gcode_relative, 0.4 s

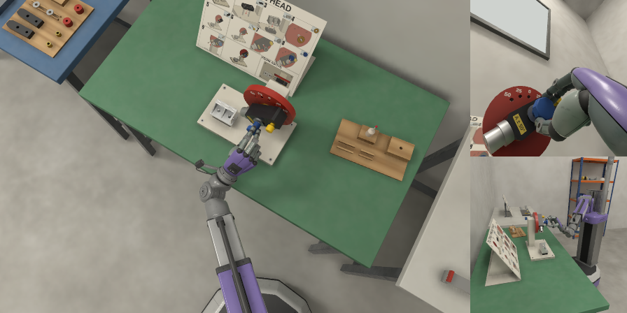R 745 129 215, 91 -41 0, -14 -32 94, 34, tips 15 22 122, 24 71 123, 6 71 122, -8 29 69, -16 30 59. Base. Camera 391 129 1201, 27 4 -96, 11 -99 -1

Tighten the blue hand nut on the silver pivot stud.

G91 G1 X0.0 Y-1.1 Z-0.6 A42.3 B-17.0 C-6.9 S18.9
M100 (thumb) -0.4 0.5 -1.0
M100 (index) 0.0 -1.0 0.0
M100 (ring) 0.2 0.2 -2.8
M100 (little) -1.0 1.6 -2.8
